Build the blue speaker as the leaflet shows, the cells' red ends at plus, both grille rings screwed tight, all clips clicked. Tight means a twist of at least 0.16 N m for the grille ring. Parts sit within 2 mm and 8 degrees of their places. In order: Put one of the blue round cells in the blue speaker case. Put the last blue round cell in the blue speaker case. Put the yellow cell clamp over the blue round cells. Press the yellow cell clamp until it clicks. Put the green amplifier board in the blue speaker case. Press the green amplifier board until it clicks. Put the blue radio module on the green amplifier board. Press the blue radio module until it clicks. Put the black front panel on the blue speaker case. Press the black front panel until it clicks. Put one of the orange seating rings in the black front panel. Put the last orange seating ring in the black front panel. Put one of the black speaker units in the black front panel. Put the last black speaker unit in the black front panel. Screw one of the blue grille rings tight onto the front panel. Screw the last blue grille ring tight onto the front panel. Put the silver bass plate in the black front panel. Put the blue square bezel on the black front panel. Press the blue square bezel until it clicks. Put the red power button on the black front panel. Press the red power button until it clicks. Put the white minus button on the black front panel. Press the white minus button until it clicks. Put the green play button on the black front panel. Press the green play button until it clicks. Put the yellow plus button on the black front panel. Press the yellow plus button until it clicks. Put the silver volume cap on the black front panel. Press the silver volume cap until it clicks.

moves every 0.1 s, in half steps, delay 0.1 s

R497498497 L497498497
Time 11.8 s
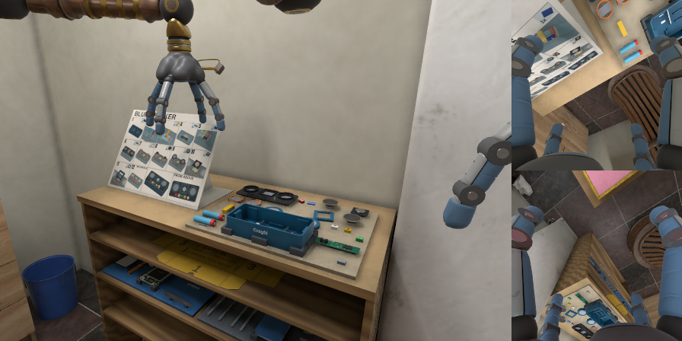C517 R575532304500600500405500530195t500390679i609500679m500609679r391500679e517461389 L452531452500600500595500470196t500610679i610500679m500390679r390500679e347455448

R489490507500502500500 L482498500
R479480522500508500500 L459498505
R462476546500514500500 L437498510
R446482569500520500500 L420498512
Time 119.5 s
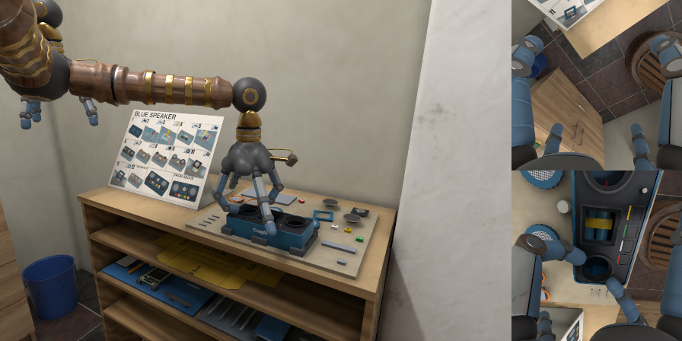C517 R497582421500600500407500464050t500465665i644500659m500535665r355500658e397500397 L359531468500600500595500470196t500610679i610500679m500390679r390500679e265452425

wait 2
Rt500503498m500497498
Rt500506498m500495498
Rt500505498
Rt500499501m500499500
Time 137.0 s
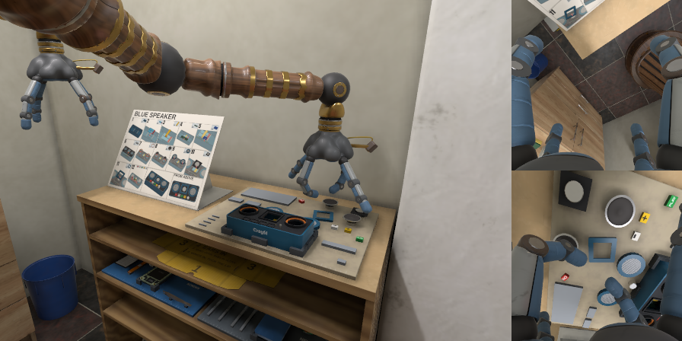C517 R552579444499600498416499446046t500467663i645500659m500533663r354500658e458497410 L359531468500600500595500470196t500610679i610500679m500390679r390500679e264452425

R526530534504494498500
R510520513
R502506501
hold
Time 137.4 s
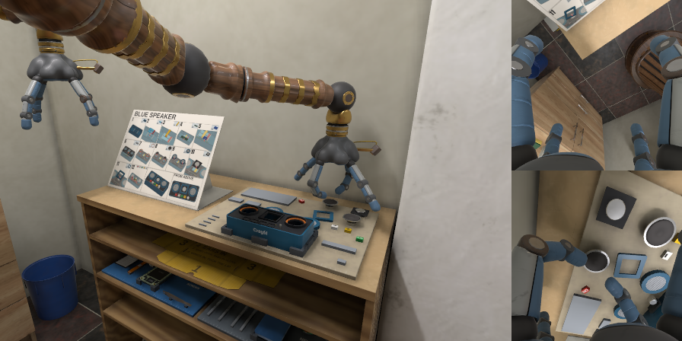C517 R557584451499600499418499443046t500467663i646500657m500533663r354500658e463498409 L359531468500600500595500470196t500610679i610500679m500390679r390500679e264452425

hold
R501514498
R503528497
R503528497
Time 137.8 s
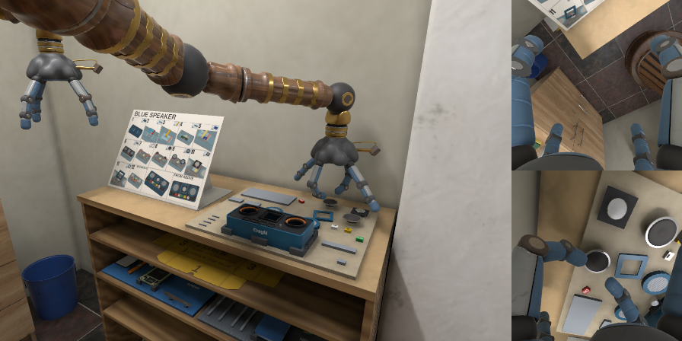C517 R557586451500600500418500443046t500467663i646500657m500533663r354500658e464500408 L359531468500600500595500470196t500610679i610500679m500390679r390500679e264452425

R501520498
R500510497
hold
hold
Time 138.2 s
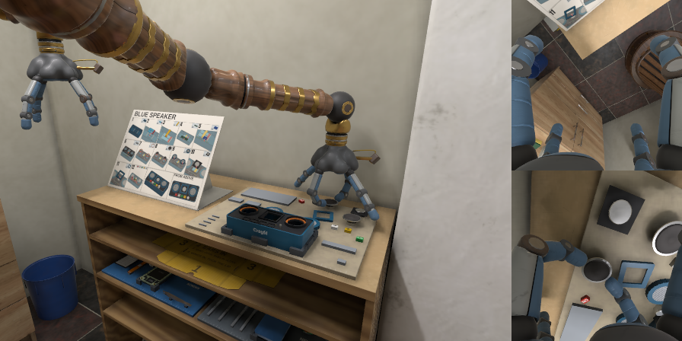C517 R557590451500600500418500443046t500467663i646500657m500533663r354500658e464501408 L359531468500600500595500470196t500610679i610500679m500390679r390500679e264452425

hold
Rt500504500m500495500
hold
Rt500503500m500495500
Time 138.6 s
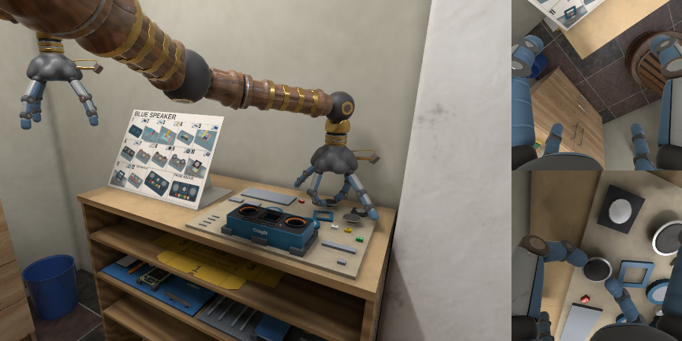C517 R557590451500600500418500443042t500469663i646500657m500531663r354500658e464501408 L359531468500600500595500470196t500610679i610500679m500390679r390500679e264452425

Rt500502499i499500501m500498498
Rt500504497i495500504m500495496r504500504
Ri493500506r505500505
R500494497t500504498i492500506m500495498r507500506
R500482497i492500506r506500505
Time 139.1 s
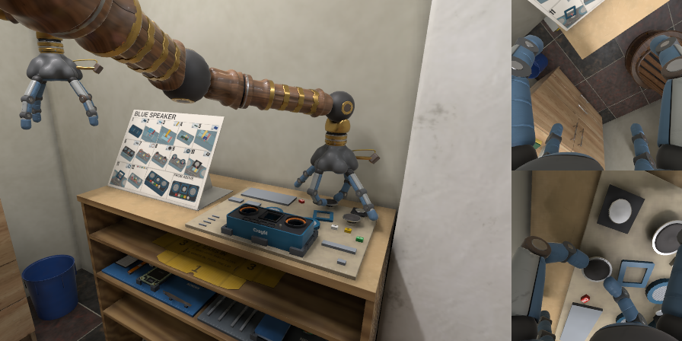C517 R557590451500600500418500443038t500471662i641500662m500529662r357500661e464501408 L359531468500600500595500470196t500610679i610500679m500390679r390500679e264452425

R491462492i493500505e489492504
R477444484500502500500i495500504r504500503e468486507
R455444470500506500500
R429456457500508500500
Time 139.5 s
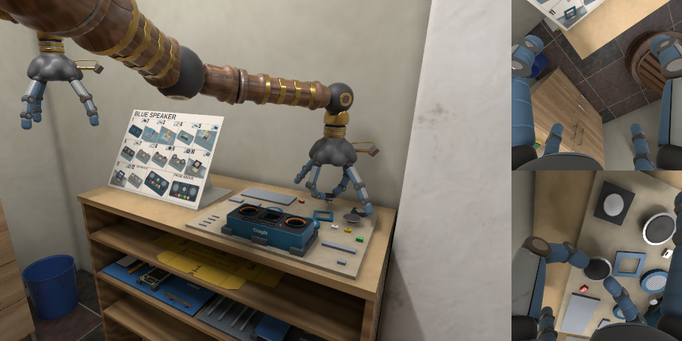C517 R554581449500600501417501444038t500471662i633500667m500529662r363500665e455497410 L359531468500600500595500470196t500610679i610500679m500390679r390500679e264452425

R413472449500510500500
R407486446499512502500i499500500r502500501
R405496445497512503500
R405500448496512502500
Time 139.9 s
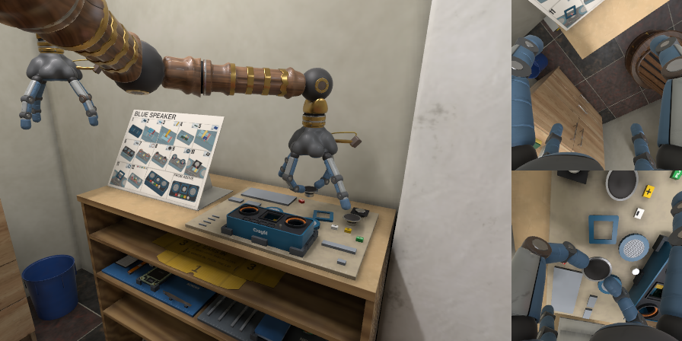C517 R537576440501600502413501450038t500471662i632500668m500529663r365500667e436497410 L359531468500600500595500470196t500610679i610500679m500390679r390500679e264452425

R405500448496512502500r502500501
R404500450499512502500e408508473
R404500452499512502500e407508468
R409498453496510502500
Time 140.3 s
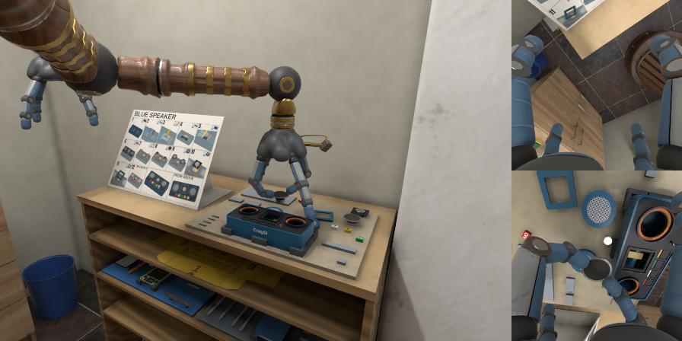C517 R512576428501600502408501460038t500471662i632500668m500529663r368500668e408498403 L359531468500600500595500470196t500610679i610500679m500390679r390500679e265452425

R425498462496508502500
R451504475
R475510487499502502500
R492518494
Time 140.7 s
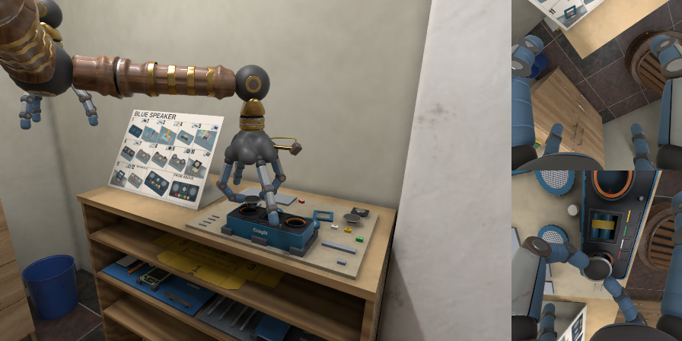C517 R498576421501600501407501464038t500471662i632500668m500529663r369500668e396498397 L359531468500600500595500470196t500610679i610500679m500390679r390500679e265452425

R501522496
R501520498
R500512497
R500504497
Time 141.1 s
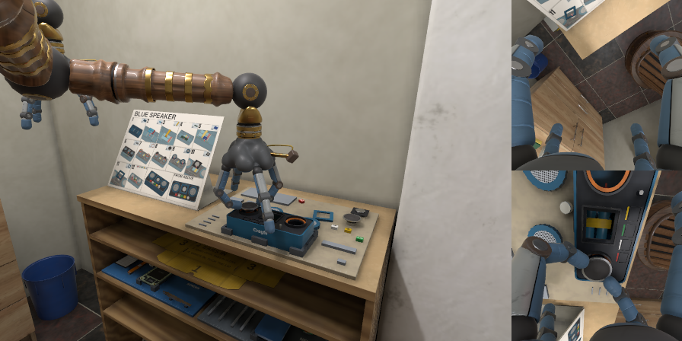C517 R497580421500600500407500464038t500471662i632500668m500529663r369500668e397500397 L359531468500600500595500470196t500610679i610500679m500390679r390500679e265452425

hold
hold
hold
R503502497
R501504496
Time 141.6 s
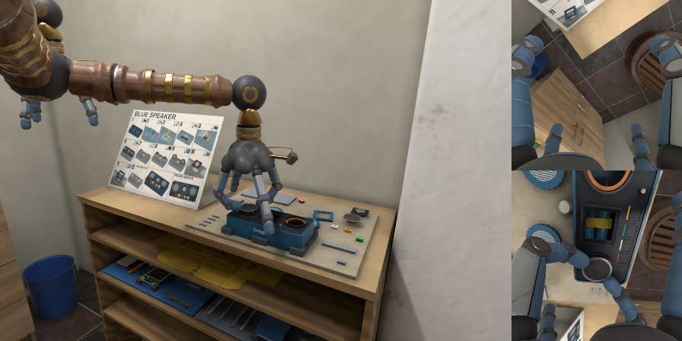C517 R497581421500600500407500464038t500471662i632500668m500529663r369500668e397500397 L359531468500600500595500470196t500610679i610500679m500390679r390500679e265452425

hold
hold
Rt500502499m500497498
R501498498t500501500m500499500
R501496498t500499500m500501500
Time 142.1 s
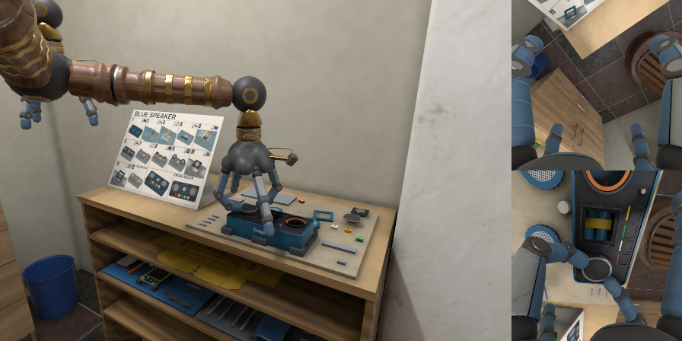C517 R497581421500600500407500464038t500471663i632500668m500529662r369500668e397500397 L359531468500600500595500470196t500610679i610500679m500390679r390500679e265452425

Rt500498500m500502500
R503494497t500497500m500503500
Rt500497500m500503500
R500496497i506500496r494500496
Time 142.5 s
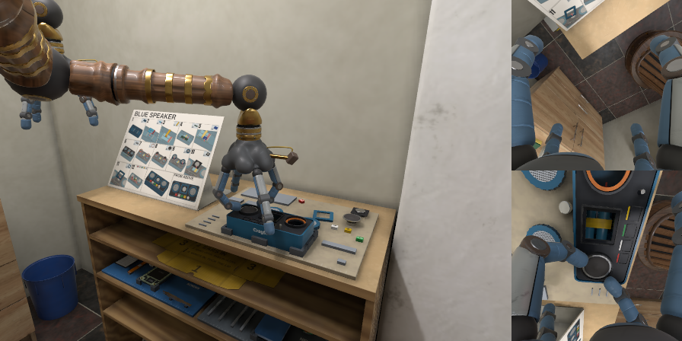C517 R497580421500600500407500464043t500468663i632500668m500531662r369500668e397500397 L359531468500600500595500470196t500610679i610500679m500390679r390500679e265452425

Ri510500493r490500493
Ri510500492m500501500r489500492
Ri508500494r492500493
R504496498i505500496r495500496
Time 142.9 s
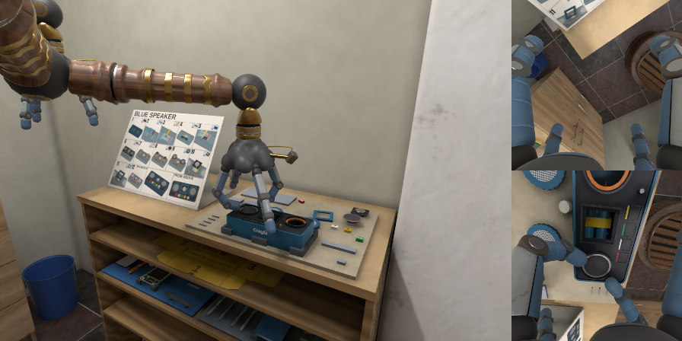C517 R497580421500600500407500464046t500467663i642500660m500533663r358500661e396499397 L359531468500600500595500470196t500610679i610500679m500390679r390500679e265452425

R513484497500504500500i503500497r497500497
R527474499500508500500i501500499r498500498
R558478501502516501500
R590492504502524501500i501500499e588498538
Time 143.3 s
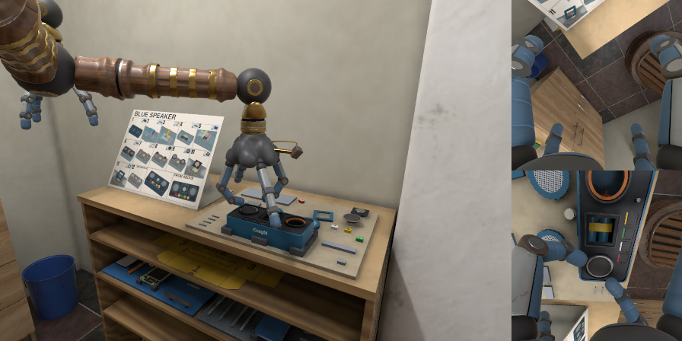C517 R501577421500600500405500469046t500467663i645500658m500533663r355500658e399498399 L359531468500600500595500470196t500610679i610500679m500390679r390500679e265452425

R610502505500530500500e603504538
R614506506500532500500e607500534
R614506506500530500500e609498528
R613506505501530498500e610498521
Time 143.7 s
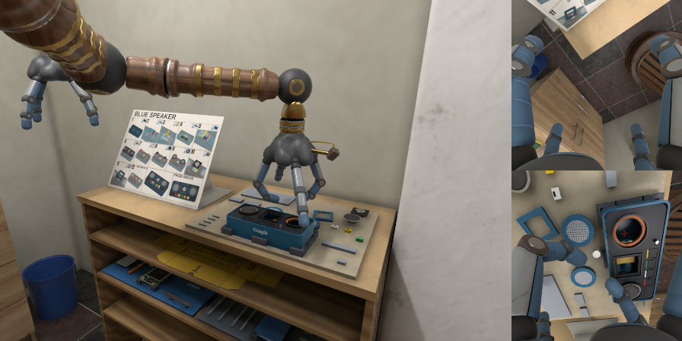C517 R529577423499600499400499494046t500467663i646500657m500533663r354500657e427497408 L359531468500600500595500470196t500610679i610500679m500390679r390500679e265452425

R613504505501532498500e612498515
R613506505503532500500
R611510506503530500500
R604514506503528497500
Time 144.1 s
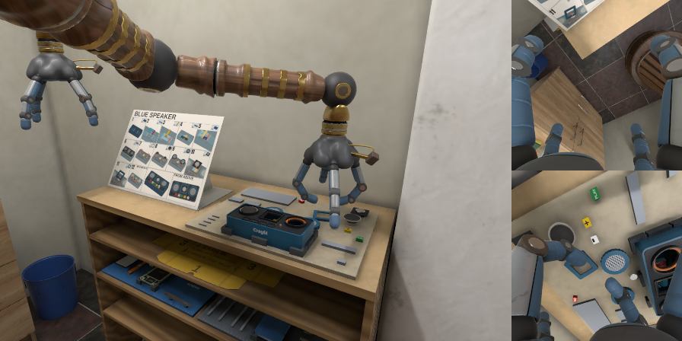C517 R554579425498600499402499518046t500467663i646500657m500533663r354500657e453495411 L359531468500600500595500470196t500610679i610500679m500390679r390500679e264452425

R576524503503522497500
R544528500501514498500
R518518500
hold
